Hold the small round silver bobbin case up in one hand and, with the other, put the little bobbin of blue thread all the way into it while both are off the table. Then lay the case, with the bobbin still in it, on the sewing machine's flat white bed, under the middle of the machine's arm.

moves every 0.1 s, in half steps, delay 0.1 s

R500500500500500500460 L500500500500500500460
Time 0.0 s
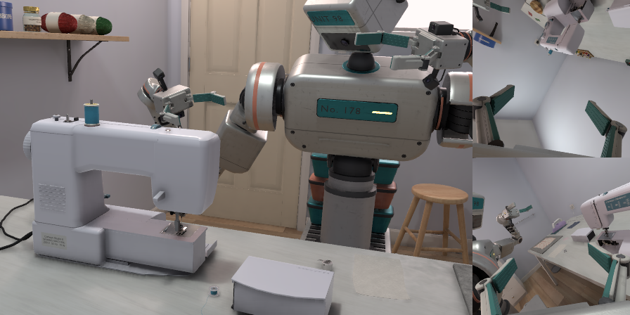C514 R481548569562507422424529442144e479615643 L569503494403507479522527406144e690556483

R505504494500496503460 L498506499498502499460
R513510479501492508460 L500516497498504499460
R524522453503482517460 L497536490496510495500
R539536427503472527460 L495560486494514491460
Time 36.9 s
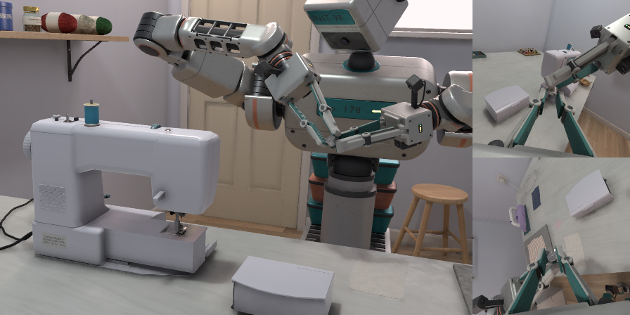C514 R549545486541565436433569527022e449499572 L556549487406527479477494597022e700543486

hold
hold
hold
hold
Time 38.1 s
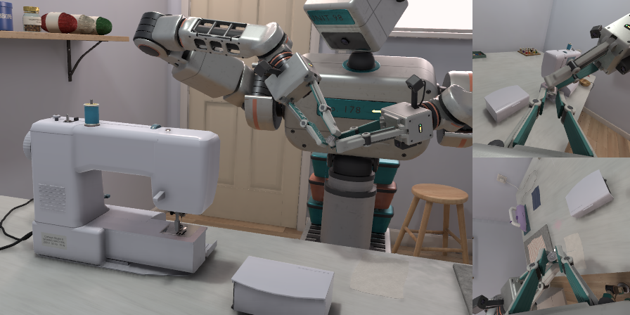C514 R549545486541565436433569527022e449499572 L556549487406527479477494597022e700543486

hold
hold
hold
hold
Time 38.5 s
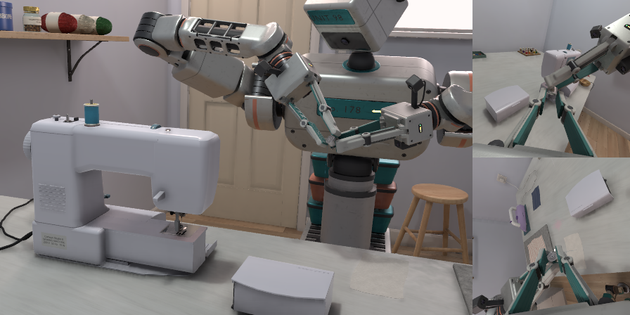C514 R549545486541565436433569527022e449499572 L556549487406527479477494597022e700543486

hold
hold
hold
hold
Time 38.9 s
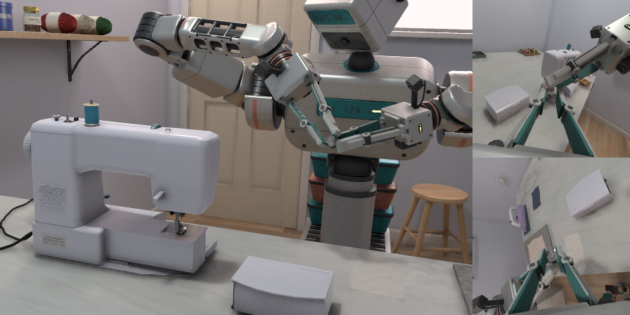C514 R549545486541565436433569527022e449499572 L556549487406527479477494597022e700543486

hold
hold
hold
hold
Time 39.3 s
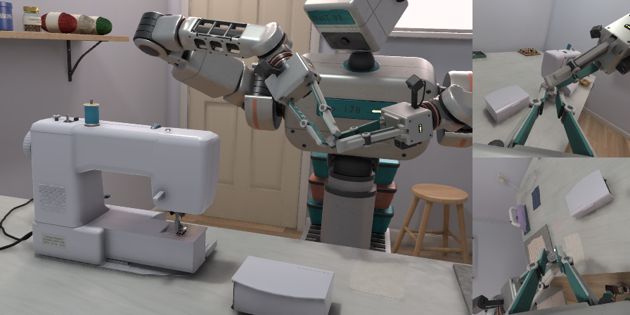C514 R549545486541565436433569527022e449499572 L556549487406527479477494597022e700543486

hold
hold
hold
hold
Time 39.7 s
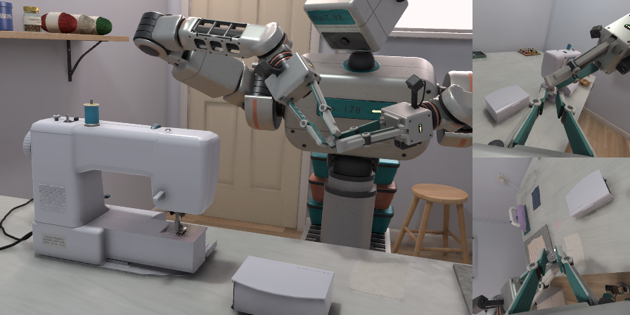C514 R549545486541565436433569527022e449499572 L556549487406527479477494597022e700543486

hold
hold
hold
hold
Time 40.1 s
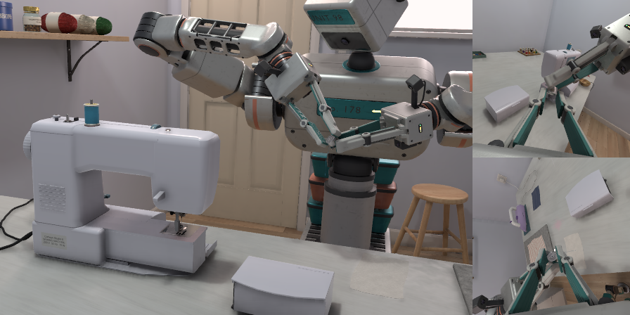C514 R549545486541565436433569527022e449499572 L556549487406527479477494597022e700543486

hold
hold
hold
hold
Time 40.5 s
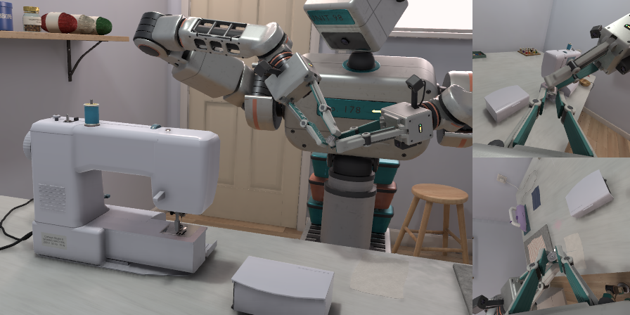C514 R549545486541565436433569527022e449499572 L556549487406527479477494597022e700543486

hold
hold
hold
hold
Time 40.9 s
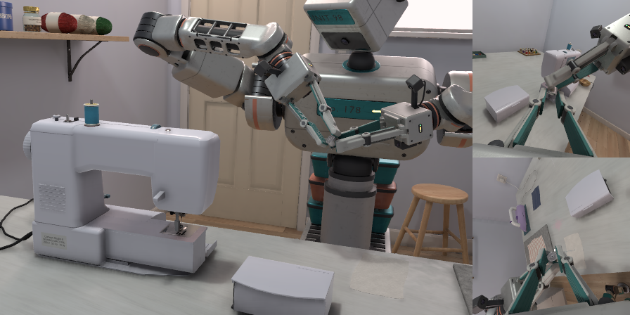C514 R549545486541565436433569527022e449499572 L556549487406527479477494597022e700543486

hold
hold
hold
hold
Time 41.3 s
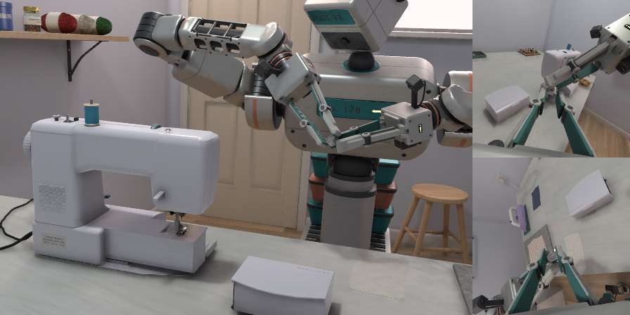C514 R549545486541565436433569527022e449499572 L556549487406527479477494597022e700543486

hold
L500502500500500500512
hold
hold
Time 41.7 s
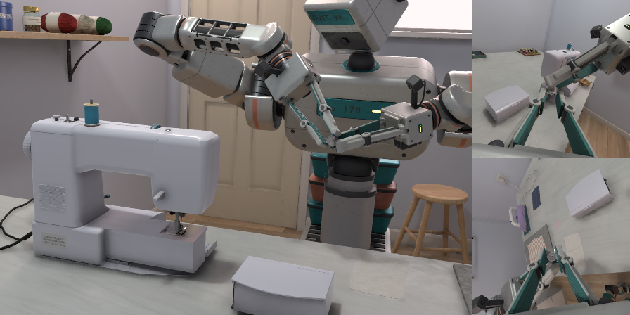C514 R548545486541565436433569527022e449499572 L556550487406527479477494597029e700543486

hold
hold
hold
hold
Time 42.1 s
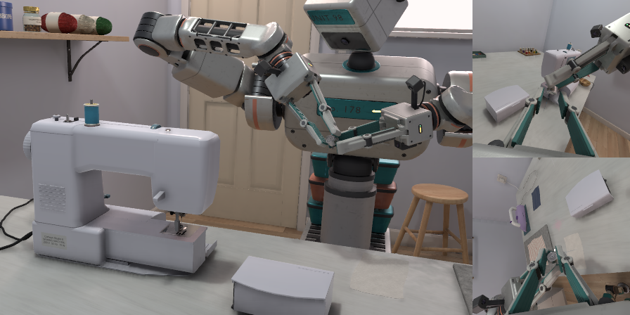C514 R548545486541565436433569527022e449499572 L556550487406527479477494597034e700543486

hold
hold
R497496500 L507498500
R489494502e496498512 L516498502
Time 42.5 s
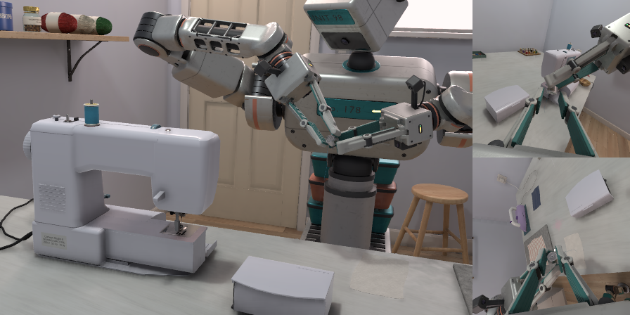C514 R548545486541565436433569527022e449499572 L556550487406527479477494597034e700543486

R471496506499500504500e484500528 L536498502
R449502512497498510500e476506542 L553496502
R423516520494498518500e465526551 L578490495
R401530527492498524500e455544561 L596482494
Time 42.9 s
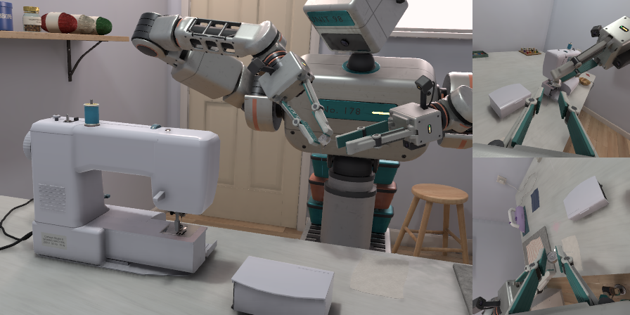C514 R541545488539565435430567525022e446500578 L564549487406527479477494597034e709542491

R385542527491498528500 L612480493
R378548524491498533500 L614480494
R373544518491498533500 L597482499
R369540513490498534500e462562576 L572484501
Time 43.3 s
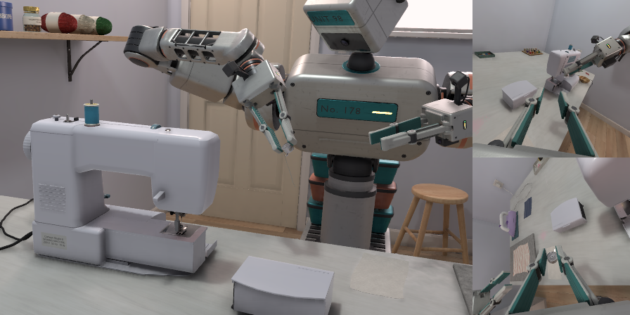C514 R522552492529567432419555520022e438509590 L582546486406527479477494597034e727538506

R364542506490498534500e466566577 L540492502
R359546506491498533500e471566580
R360546509491500533500
R362546515489500532500 L502498501
